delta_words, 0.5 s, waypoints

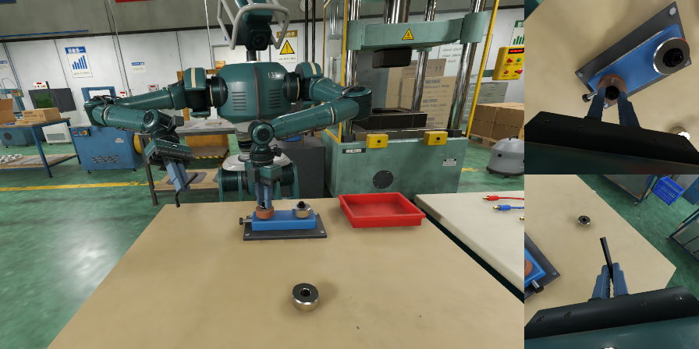R -203 228 568, 40 65 -65, -55 -40 -73, 7. L -12 342 696, 0 100 0, 68 0 -73, 23. Base. Camera 434, -2 34 94, 100 5 0

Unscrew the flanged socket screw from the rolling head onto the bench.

R right 0 close 7 L right 0 cw 4 close 23 B500500500
